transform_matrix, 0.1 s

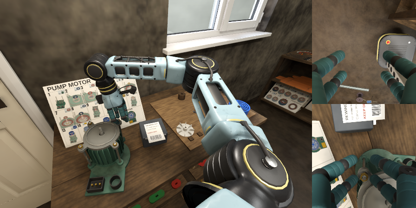R 478 -282 192, -11 -13 -99, -79 62 0, 18, tips 18 -17 131, 19 17 131, -19 17 131, -19 -17 131. L 303 400 241, 0 0 -100, 0 -100 0, 56, tips 19 36 131, 19 -36 131, -19 -37 131, -19 36 131. Base. Head -49 37. Camera 109 -65 573, 52 -60 -61, -76 -65 0
right matrix: -0.608 -0.786 -0.107 0.478 -0.775 0.618 -0.132 -0.282 0.170 0.003 -0.986 0.192; gripper: 0.018; thumb: 0.018 -0.017 0.131; index: 0.019 0.017 0.131; middle: -0.019 0.017 0.131; ring: -0.019 -0.017 0.131
left matrix: 1.000 0.002 0.003 0.303 0.003 -1.000 -0.003 0.400 0.003 0.003 -1.000 0.241; gripper: 0.056; thumb: 0.019 0.036 0.131; index: 0.019 -0.036 0.131; middle: -0.019 -0.037 0.131; ring: -0.019 0.036 0.131
base: 0.000 0.000 0.000
head: -0.861 0.654

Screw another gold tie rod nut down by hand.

right matrix: 0.032 -0.999 0.006 0.489 -0.984 -0.032 -0.173 -0.286 0.173 -0.001 -0.985 0.192
left matrix: 1.000 0.003 0.003 0.303 0.003 -1.000 -0.003 0.400 0.003 0.003 -1.000 0.241; index: 0.019 -0.037 0.131
head: -0.860 0.654
